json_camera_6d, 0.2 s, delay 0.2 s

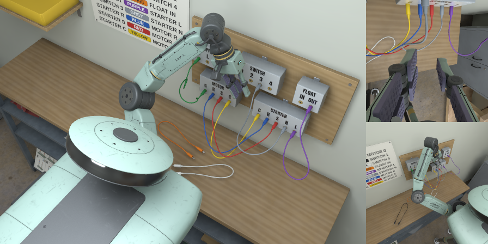R 188 -101 1334, 42 69 60, 73 13 -67, 27. Base. Camera 1410, -1 -64 -77
{"arm": {"position": [0.188, -0.101, 1.334], "rotation": [0.536, -0.716, 0.447, 0.734, 0.134, -0.666], "gripper": 0.027}, "base": [0.000, 0.000, 0.000]}

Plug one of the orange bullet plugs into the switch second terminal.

{"arm": {"position": [0.106, -0.044, 1.334], "rotation": [0.759, -0.605, 0.241, 0.555, 0.408, -0.725], "gripper": 0.043}, "base": [0.000, 0.000, 0.000]}
